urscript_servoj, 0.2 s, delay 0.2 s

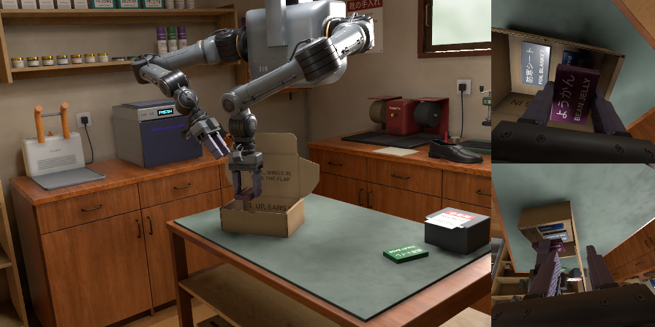R joints 68 65 -90 135 -52 -1 52, 291 -124 1052, -8 57 -82, -98 -18 -2, 40. L joints 81 11 -111 104 -70 -14 12, 351 15 951, 0 0 -100, 17 -99 0, 54. Torso joints 718. Base. Camera 1471 839 1359, -79 -58 -22, -58 81 -7
servoj([1.1855, 1.1373, -1.5792, 2.3495, -0.9058, -0.0212, 0.8991]) # right
rq_move(146) # right
servoj([1.4161, 0.1878, -1.9364, 1.8113, -1.2193, -0.2390, 0.2088]) # left
rq_move(107) # left
set_torso([0.718])
set_base([0.000, 0.000, 0.0000])

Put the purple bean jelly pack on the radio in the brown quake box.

servoj([1.3321, 0.1673, -1.9905, 1.7053, -1.1418, -0.2922, 0.1239]) # left
rq_move(115) # left
set_base([0.000, 0.000, 0.0001])
